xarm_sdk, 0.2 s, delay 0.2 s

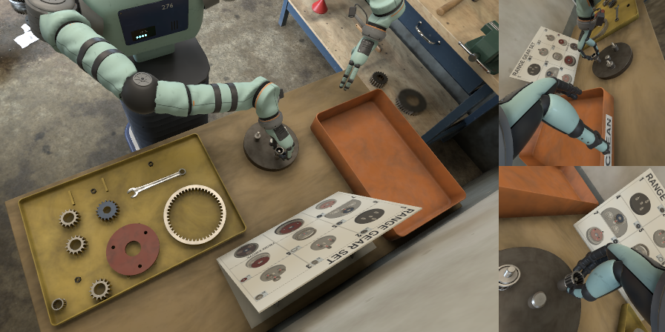R 536 190 67, 2 0 -100, 97 26 2, 19, tips 13 22 105, 20 53 105, 6 53 105. L 437 461 177, 0 0 -100, -64 77 0, 81, tips 13 10 103, 18 -89 104, 3 -90 105. Base. Camera 833 -184 890, -32 29 -90, 47 88 12
right.set_servo_cartesian([536.1, 189.9, 66.6, 178.7, 0.2, 105.0])
right.set_gripper_position(196)
right.move_thumb(13.2, 21.7, 104.6)
right.move_index(20.0, 53.1, 105.2)
right.move_middle(5.5, 52.7, 104.8)
left.set_servo_cartesian([437.3, 461.2, 177.2, -179.7, 0.0, -140.1])
left.set_gripper_position(850)
left.move_thumb(12.7, 10.3, 103.3)
left.move_index(17.8, -89.0, 104.3)
left.move_middle(3.4, -89.5, 105.2)
base.move(0.0, 0.0, 0.0)

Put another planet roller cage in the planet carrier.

right.set_servo_cartesian([536.0, 190.4, 47.5, 178.7, 0.3, 105.0])
right.set_gripper_position(39)
right.move_thumb(14.4, 38.8, 99.6)
right.move_index(18.8, 46.5, 103.1)
right.move_middle(5.0, 43.2, 100.5)
left.set_servo_cartesian([437.2, 461.6, 177.1, -179.7, 0.0, -140.1])
